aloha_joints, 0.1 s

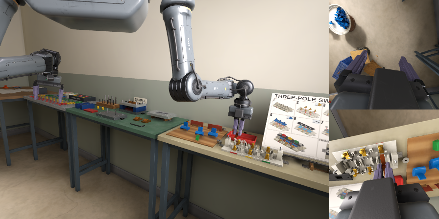R joints -7 5 48 95 64 -100 103, 178 -585 82, -1 1 -100, 57 82 0, 11. L joints -23 15 3 129 14 -101 12, 314 357 177, 10 20 -97, 38 -91 -15, 94. Torso joints 608. Base. Camera -573 -210 334, 98 -4 -21, -3 -100 5
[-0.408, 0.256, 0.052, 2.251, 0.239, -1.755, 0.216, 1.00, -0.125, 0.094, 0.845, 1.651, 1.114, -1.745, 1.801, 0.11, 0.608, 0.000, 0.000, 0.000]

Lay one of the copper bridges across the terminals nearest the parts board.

[-0.408, 0.257, 0.051, 2.250, 0.239, -1.756, 0.217, 1.00, -0.051, 0.060, 0.927, 1.587, 1.097, -1.655, 1.734, 0.00, 0.608, 0.000, 0.000, 0.000]
